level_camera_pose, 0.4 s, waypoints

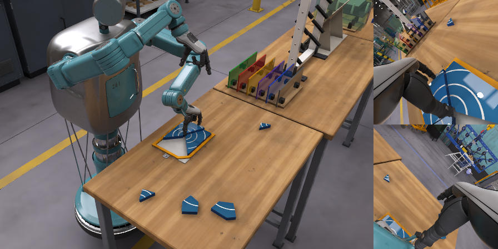R 50 656 1195, 0 100 0, 87 0 -50, 72, tips 15 -12 123, 15 106 124, 6 44 75. L 51 990 1257, 0 100 0, -70 0 -72, 51, tips 15 -2 125, 16 -91 126, 6 -45 63. Base. Camera 1028, 2 61 79, 100 -3 0
R513664549500600500587500450072t500500500i500500500m500500500 L513747564500600500430500428051t500500500i500500500m500500500 B500500500

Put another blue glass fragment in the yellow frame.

Rm500500499 L513749564500600500430500428036t501488500i500511500
